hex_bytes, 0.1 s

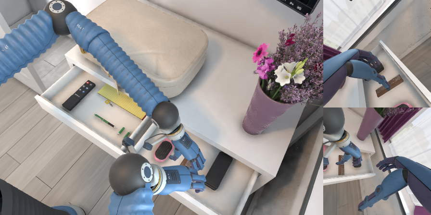R 48 704 184, 0 100 0, 98 0 20, 116, tips 15 -27 139, 23 111 142, 6 111 142, -11 112 137. L 99 877 313, -3 100 -5, -84 0 55, 67, tips 15 -1 143, 23 -82 143, 6 -82 142, -10 -83 137. Camera 1691, 3 85 53, 100 -3 0

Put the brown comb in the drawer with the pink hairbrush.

8008008008008008000008008008008008008008008008008008008008007FA7EB8008008006D0800800800800800800800800800800800800
